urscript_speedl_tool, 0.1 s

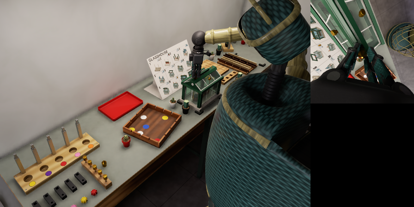R 248 882 1416, 0 100 0, 0 0 -100, 23. Base. Camera 1134, 0 62 79, 100 0 0

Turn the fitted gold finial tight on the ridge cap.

speedl(in_tool([0.000, 0.000, 0.000, 0.00, 0.00, 0.00]), a=5)
rq_move(255)
set_base([0.000, 0.000, 0.00])
